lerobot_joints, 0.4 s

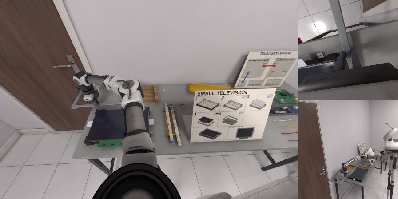R joints 11 92 -101 63 95 -83 -27, 849 209 41, -1 -5 -100, 98 -20 0, 19. Torso joints 633. Base. Camera 248 -20 626, 68 -18 -72, -25 -97 0
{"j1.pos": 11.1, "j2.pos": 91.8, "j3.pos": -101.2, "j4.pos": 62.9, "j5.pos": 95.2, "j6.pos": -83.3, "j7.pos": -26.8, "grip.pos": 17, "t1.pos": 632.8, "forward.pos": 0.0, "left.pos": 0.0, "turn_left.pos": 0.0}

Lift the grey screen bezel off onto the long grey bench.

{"j1.pos": 10.8, "j2.pos": 89.6, "j3.pos": -101.8, "j4.pos": 62.5, "j5.pos": 93.5, "j6.pos": -81.8, "j7.pos": -26.7, "grip.pos": 0, "t1.pos": 632.8, "forward.pos": 0.0, "left.pos": 0.0, "turn_left.pos": 0.0}
